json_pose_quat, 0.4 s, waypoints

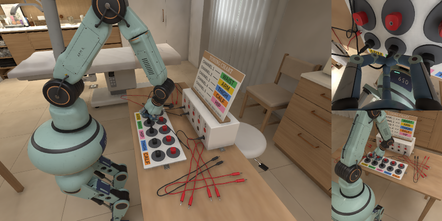R 306 41 60, -27 45 -85, -54 -80 -26, 1, tips 0 -9 132, 5 3 129, -9 5 132. Base. Camera 232 -704 612, 18 80 -57, 97 -24 -2
{"arm": {"position": [0.306, 0.041, 0.060], "rotation": [0.191, -0.929, 0.248, 0.195], "gripper": 0.001, "thumb": [0.000, -0.009, 0.132], "index": [0.005, 0.003, 0.129], "middle": [-0.009, 0.005, 0.132]}, "base": [0.000, 0.000, 0.000]}

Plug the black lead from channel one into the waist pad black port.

{"arm": {"position": [0.306, 0.042, 0.059], "rotation": [0.189, -0.930, 0.248, 0.195], "gripper": 0.000, "thumb": [0.000, -0.013, 0.131], "index": [0.009, 0.005, 0.130], "middle": [-0.010, 0.005, 0.129]}}
